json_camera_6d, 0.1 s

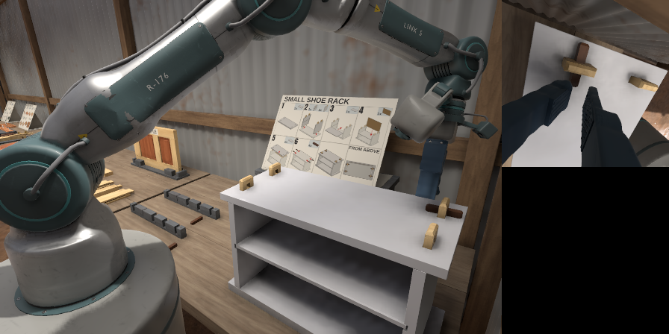R 340 48 562, -16 98 9, -61 -3 -79, 19. Base. Camera 1361, -5 -94 -33
{"arm": {"position": [0.340, 0.048, 0.562], "rotation": [0.779, 0.177, -0.601, -0.607, -0.029, -0.795], "gripper": 0.019}, "base": [0.000, 0.000, 0.000]}

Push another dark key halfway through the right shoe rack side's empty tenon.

{"arm": {"position": [0.336, 0.025, 0.565], "rotation": [0.784, 0.167, -0.597, -0.601, -0.031, -0.798], "gripper": 0.025}, "base": [0.000, 0.000, 0.000]}
